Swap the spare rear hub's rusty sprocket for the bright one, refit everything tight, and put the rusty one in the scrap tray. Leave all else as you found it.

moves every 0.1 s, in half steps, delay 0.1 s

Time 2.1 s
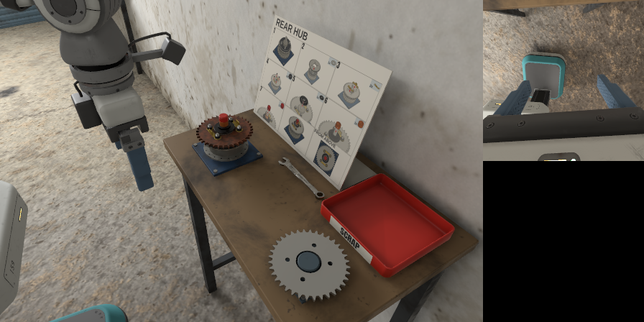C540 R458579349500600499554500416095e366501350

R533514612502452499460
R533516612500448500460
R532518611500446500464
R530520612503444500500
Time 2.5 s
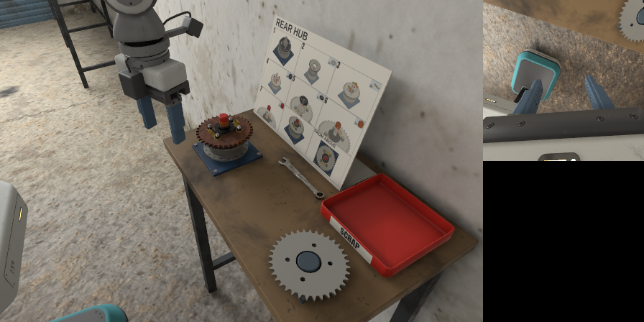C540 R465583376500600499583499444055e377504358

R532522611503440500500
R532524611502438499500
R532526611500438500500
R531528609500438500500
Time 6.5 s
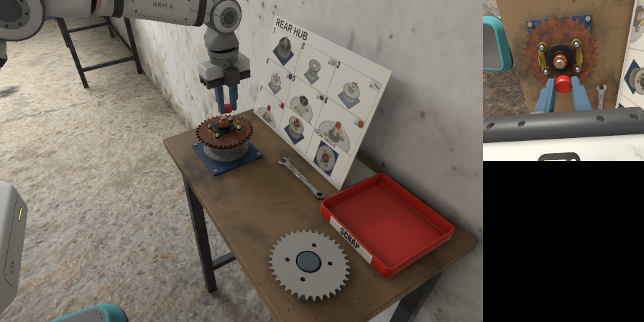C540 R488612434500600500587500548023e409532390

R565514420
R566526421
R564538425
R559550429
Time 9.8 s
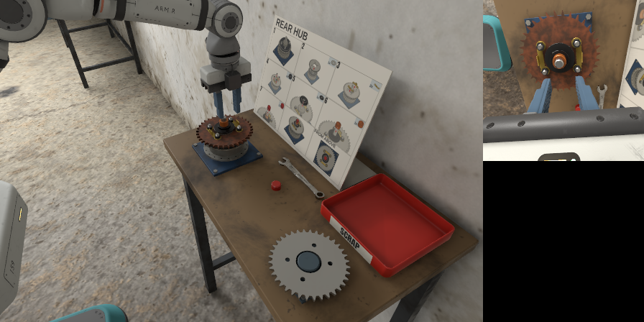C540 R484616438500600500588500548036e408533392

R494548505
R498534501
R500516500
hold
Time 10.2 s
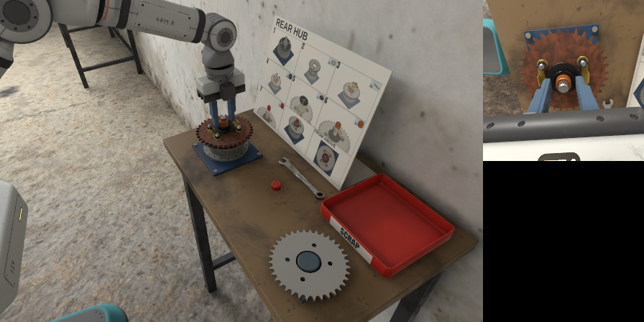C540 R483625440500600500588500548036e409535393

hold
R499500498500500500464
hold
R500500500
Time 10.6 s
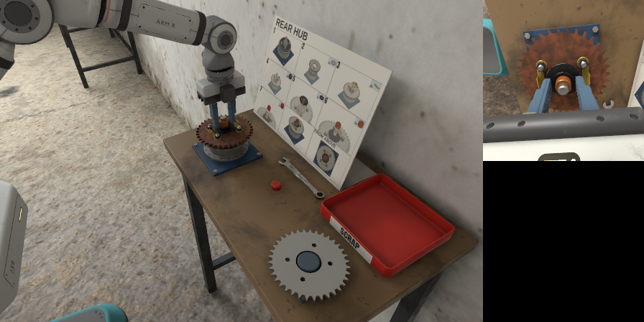C540 R483625439500600500588500548030e409535393

hold
hold
hold
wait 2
R500478500
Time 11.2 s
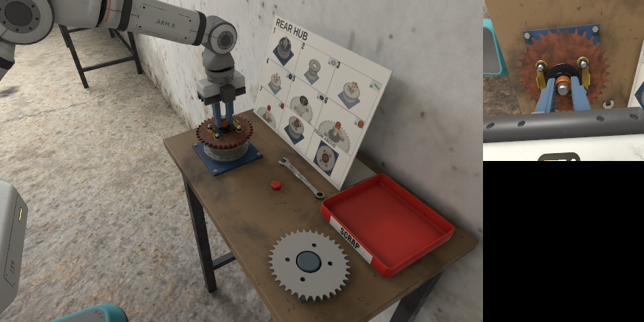C540 R483625439500600500587500548021e410535393

R501456494
R513446470
R528456440
R541476410
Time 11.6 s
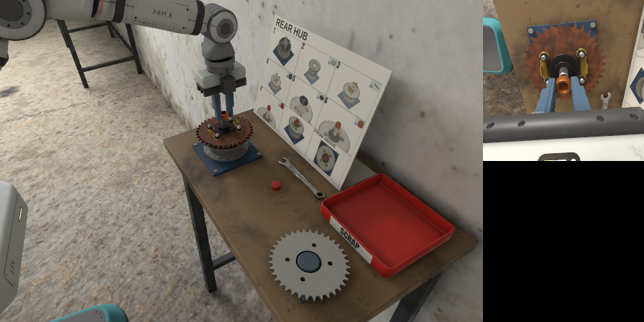C540 R486616434500600500587500548021e409532389

R544498401
R546520397
R545534400
R542550405
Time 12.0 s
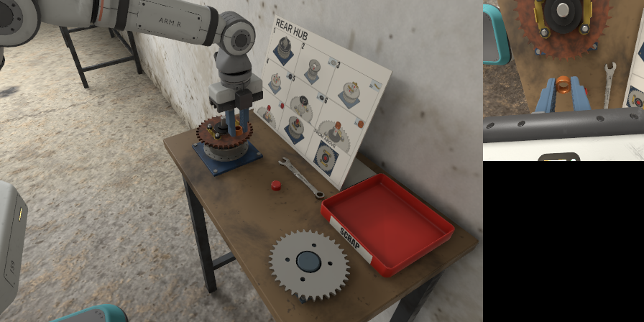C540 R494618415499600500587500548021e412531382

R537564415
R529580431
R522590449
R513586470
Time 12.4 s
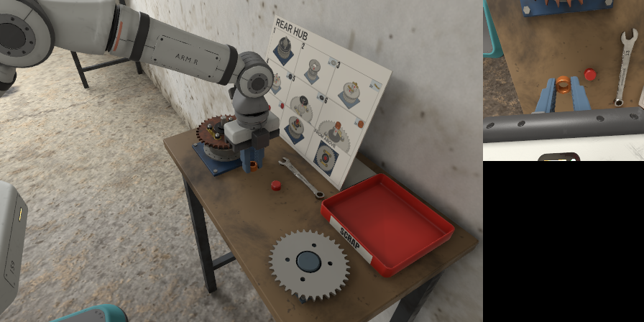C540 R501632399499600500588501548021e419536375

R507576485
R501556494
R499538498500500497514
R500518500
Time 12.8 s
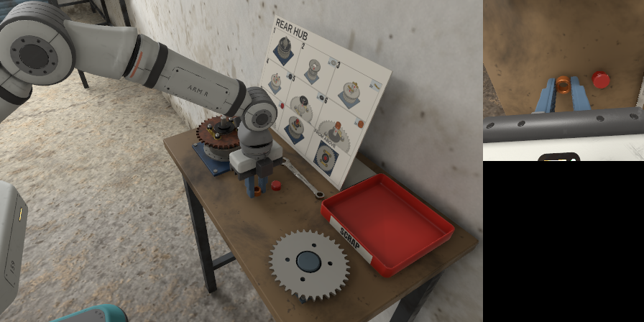C540 R503647396500600500587500548021e424543374

R498508501500500500500
hold
hold
hold
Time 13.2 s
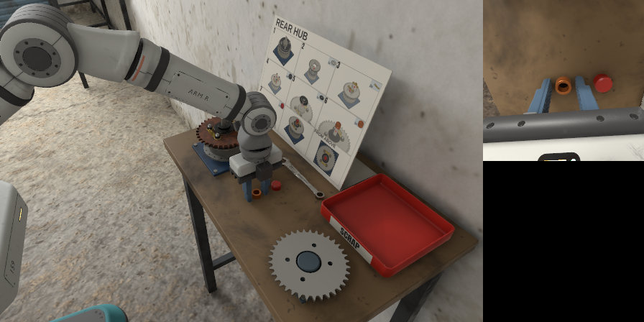C540 R503649396500600500587500548035e425544374

hold
R500480500
R500456500
R496430505
R492416513500500500511
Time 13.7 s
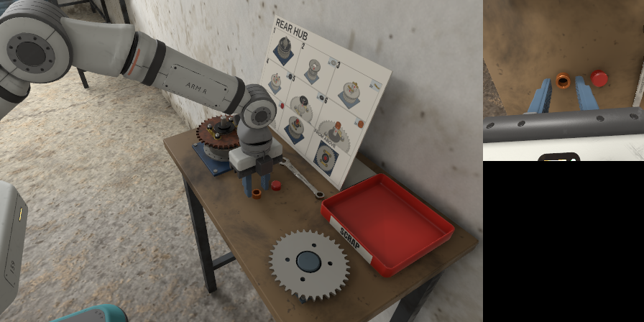C540 R503643396500600500587500548035e424542374

R487408530
R480408544
R474418562
R467430574
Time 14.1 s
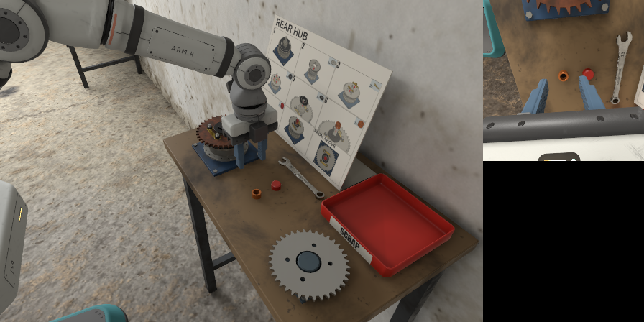C540 R499624403500600500587500548046e417534375

R463448585
R459460590
R457476594
R457488596
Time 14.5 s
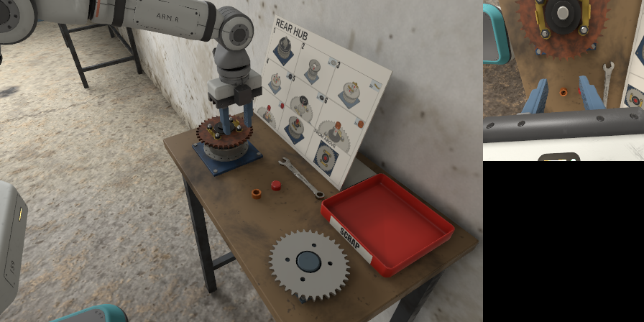C540 R491614421500600500587500548046e411530382

R461508591
R464526579
R478546548
R491558519
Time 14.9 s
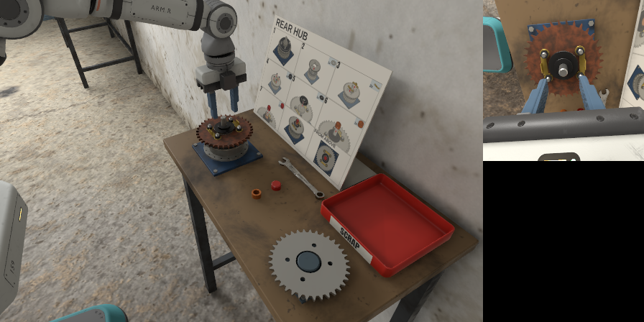C540 R483617439500600500587500549046e408532391

R500552500
R500538497
R499518498
hold
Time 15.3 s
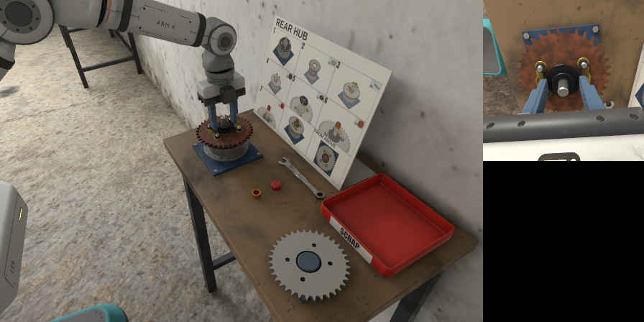C540 R483627439500600500587500548046e410535393

hold
R500498500500500500460
R500500500500500500460
R500500500500500500460
R500500500500500500464
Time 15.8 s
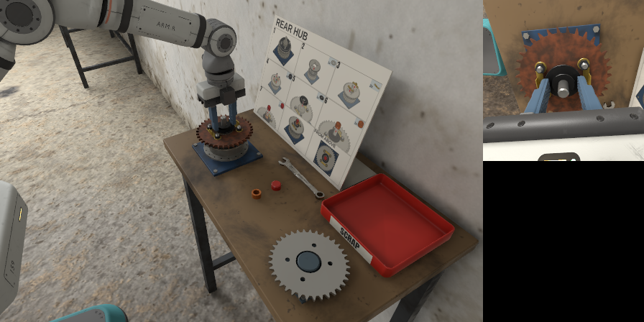C540 R483627440500600500587500548034e410535393

hold
hold
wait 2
R500480500
R500458497
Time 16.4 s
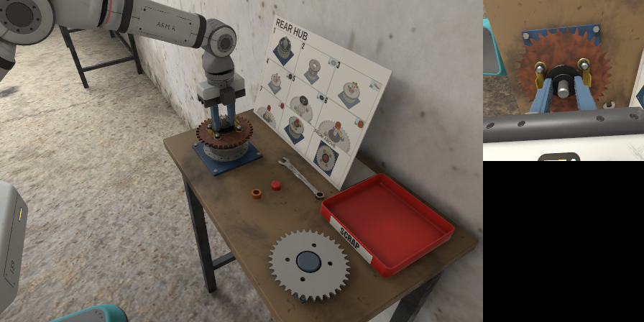C540 R483627440500600500587500548032e410535393

R501440482
R505440459
R509456421
R509476394
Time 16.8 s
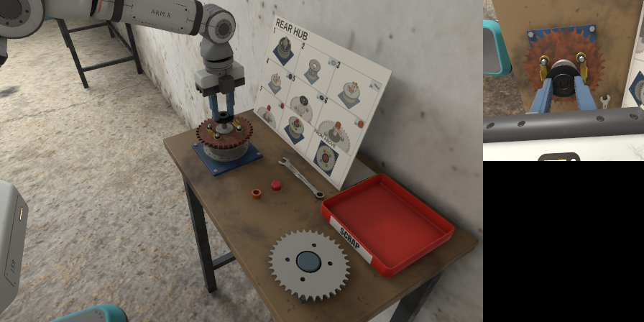C540 R484616435500600501587500548032e407529387

R509504394
R512518394
R512528394
R508538400
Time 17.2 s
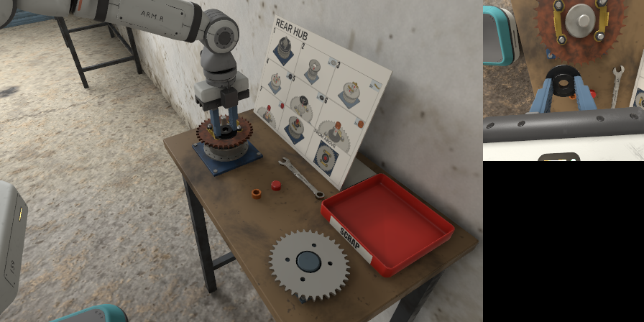C540 R486617412500600500587500548032e407524377

R507552408
R508564417
R507578432
R504586452
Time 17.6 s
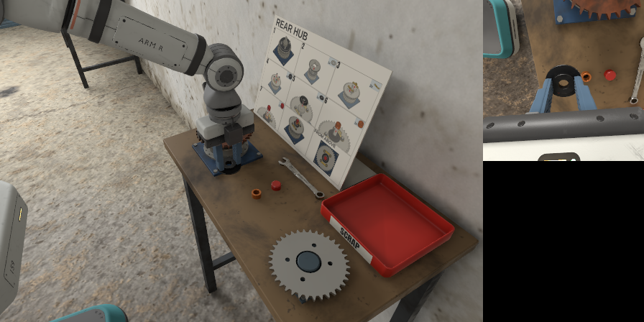C540 R488626395500600500587500548032e409525371

R503580473
R500568487
R499550496
R499534498500502500514
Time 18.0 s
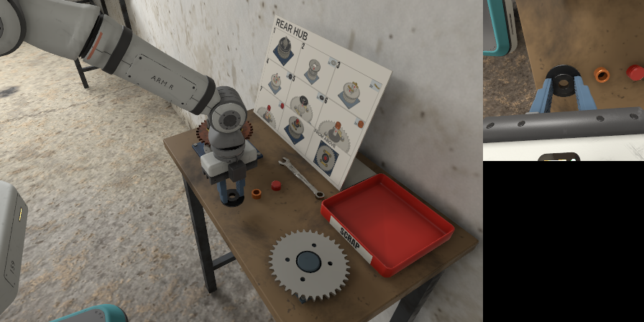C540 R488644388500600500587500549032e416531370

R500518500
hold
R500500500
hold
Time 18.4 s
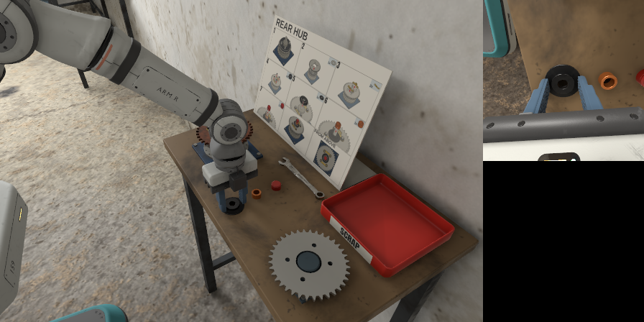C540 R489648388500600500588500548046e417533370

hold
R500480500
R500458503
R501432512502510499500
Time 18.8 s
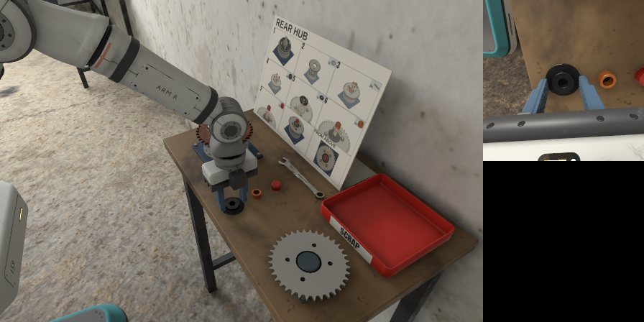C540 R489645388500600500588500548046e417532370

R501420524500524500474
R504416549500548500500
R505426571500570500500
R506442585500586500500
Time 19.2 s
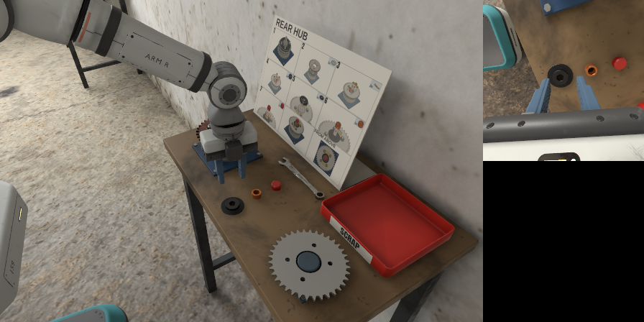C540 R489629396500600500597500525034e411527371

R507458590498594501500
R506472592498596501500
R508482596500596500500
R508490598500596500500
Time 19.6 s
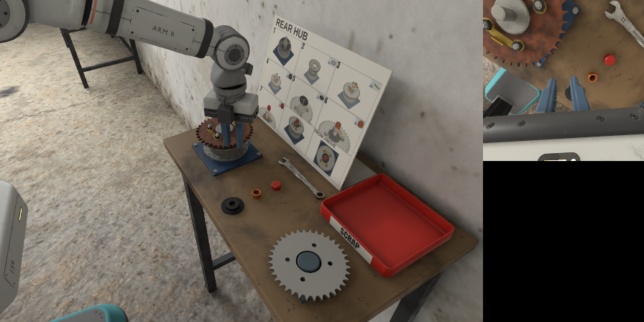C540 R490621414500600499591500460020e410529379

R507500597500592500500
R505512588500572500500
R505522571502548499500
R502530543502526499500
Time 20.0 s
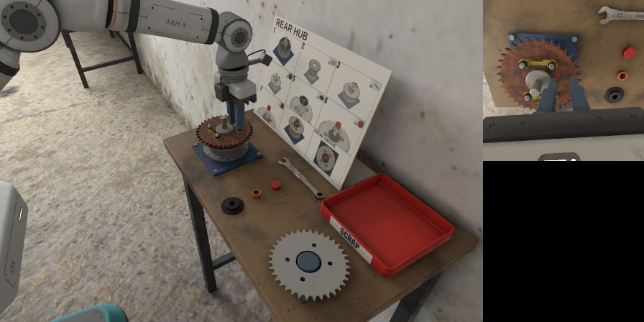C540 R492622435500600499552500415020e414539391

R501532519
R500524503
R499514498
R500506500
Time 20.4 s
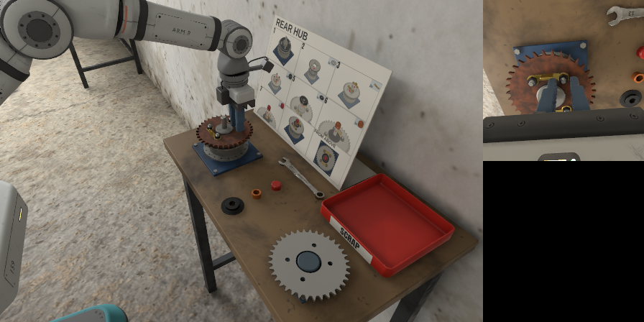C540 R492627438500600500548500412020e415541393

R500502500500500500480
hold
hold
hold
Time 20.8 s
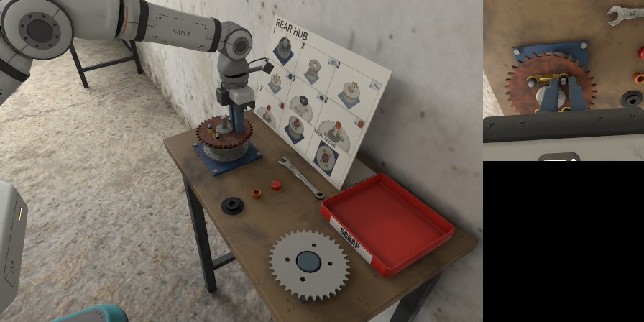C540 R492628438500600500548500412013e415542393

R500502500
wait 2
R502500499500450500500
R503500498500400500500
R503500498500376500500
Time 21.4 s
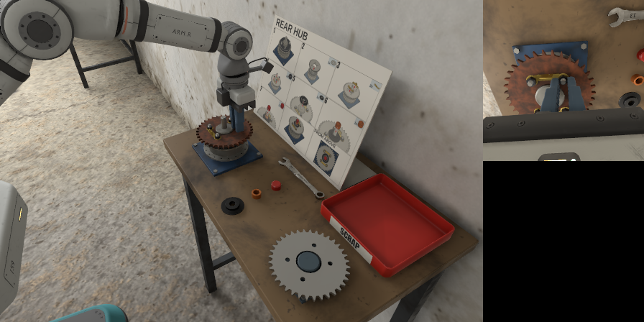C540 R492628437500600500558500419012e415542393

R503500498500376500500
R504500499501376502500
R504500499501376502500
R504500502500376500500
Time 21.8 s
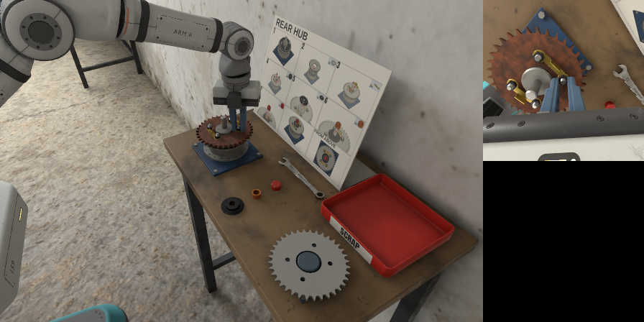C540 R493628437500600500600500494012e416542393

R504500502500376500500
R502500503500376500500
R502500503501392502510
R500500500501474502507
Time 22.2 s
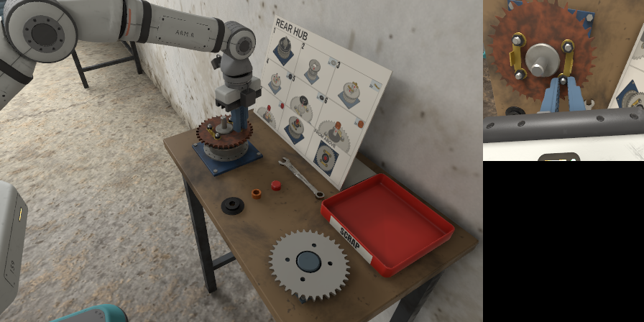C540 R494628437500600500559500581012e417543393

R496500498500566500500
R495500496500614500500
R495500496500624500500
R494500499500624500500
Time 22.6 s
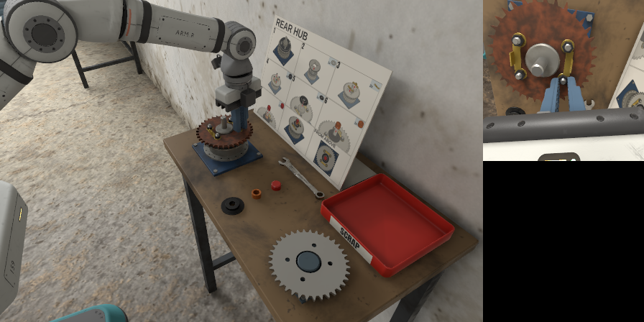C540 R494628437500600500582500557012e416543393

R496498501499624498500
R494498502500624500500
R494500502500624500500
R496500501500624500500
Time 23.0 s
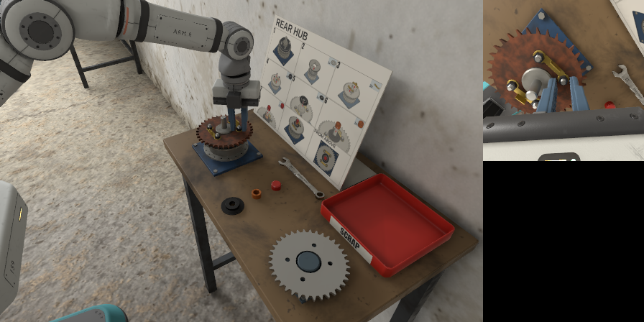C540 R493628437501600500596500472019e415542393

R497500502498608501490
R500500500500526500500
R503500498500436500500
R503498498500386500500
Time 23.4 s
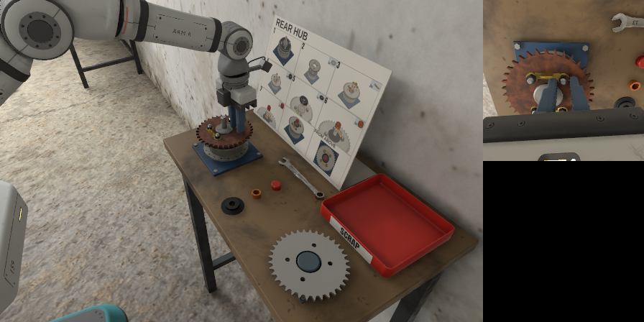C540 R492628437500600500562500421016e415541393

R503498498500376500500
R504498499500376500500
R504498499500376500500
R504498502500376500500
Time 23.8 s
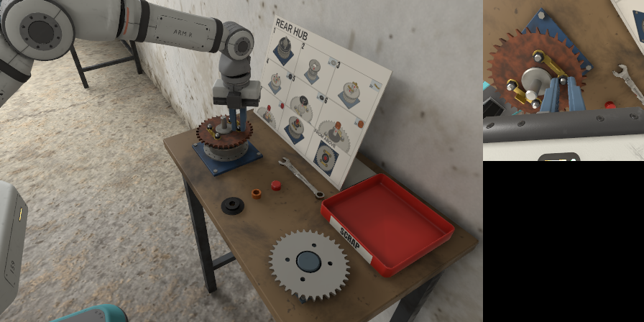C540 R493628437500600500600500494012e416542393

R504500502501376502500
R502500503501376502500
R502500503500392500510
R500500500500474500506
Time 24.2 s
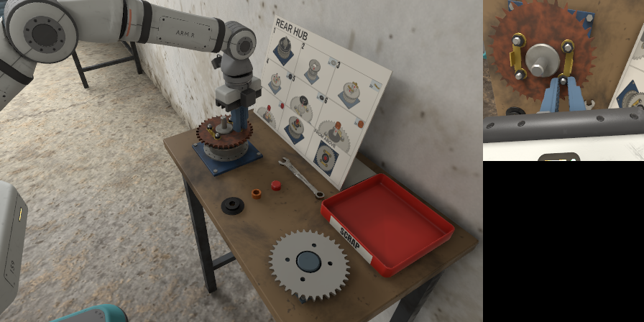C540 R494628437500600500560500580012e417543393

R498500497500564500500
R496500495500614500500
R496498498500624500500
R494498499499624498500
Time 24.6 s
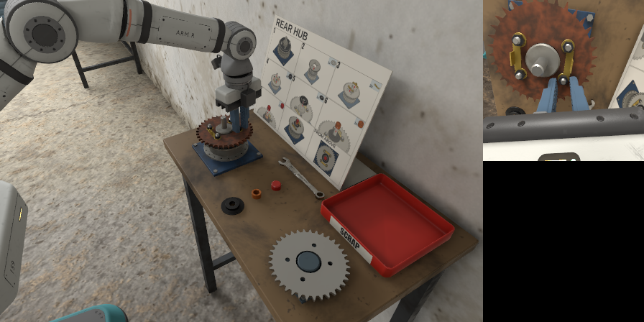C540 R493628437500600500588500548018e416543393

R494500499499624498500
R494500502500624500500
R496500501500624500500
R497500502500624500500
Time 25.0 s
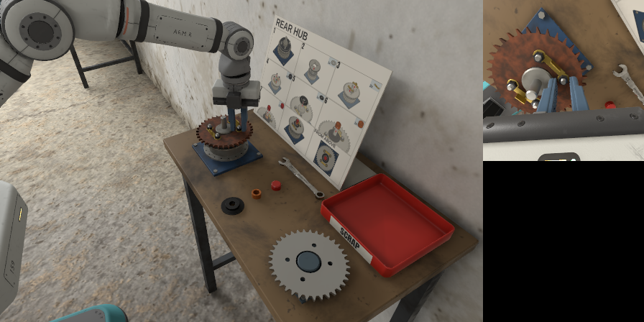C540 R492628437500600500596500472018e416542393

R497498502500608500491
R498498501500526500500
R500500497500436500500
R503500498500386500500
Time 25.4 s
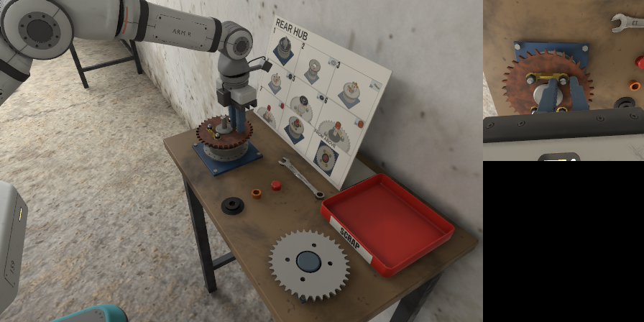C540 R492628437500600500562500421015e415541393

R503500498500376500500
R504500499500376500500
R504500499500376500500
R504500502500376500500
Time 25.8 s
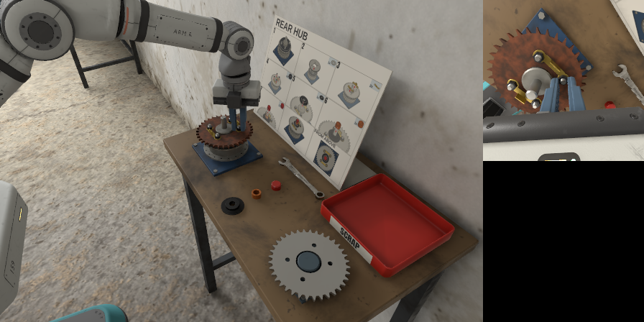C540 R493628437500600500600500494012e416542393

R504500502500376500500
R504500502500374500500
R502500503500392500510
R500500500500474500506
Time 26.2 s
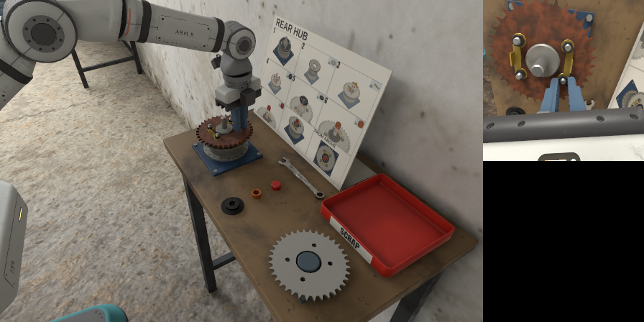C540 R494628437500600500567500574012e416543393

R498502497500566500500
R496502498500614500500
R496500498500624500500
R496498498500624500500
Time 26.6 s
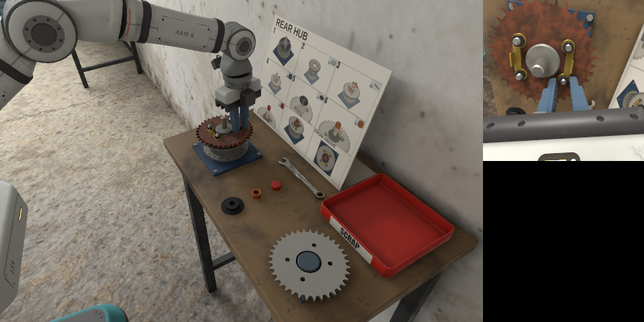C540 R493628437500600500582500557018e416543393

R494498499500624500500
R494498502500624500500
R494498502500624500500
R497500502500624500500
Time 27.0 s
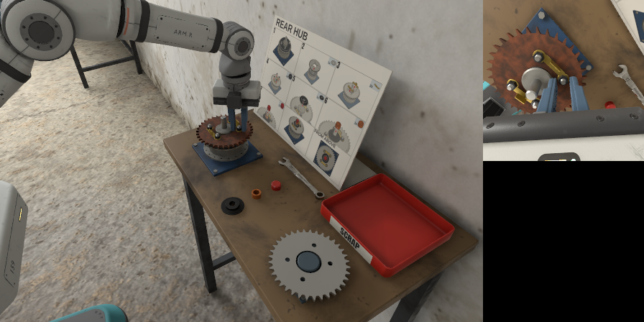C540 R493628437500600500596500472018e416542393

R497500502500608500491
R498500501500526500500
R500498497500436500500
R503498498500386500500
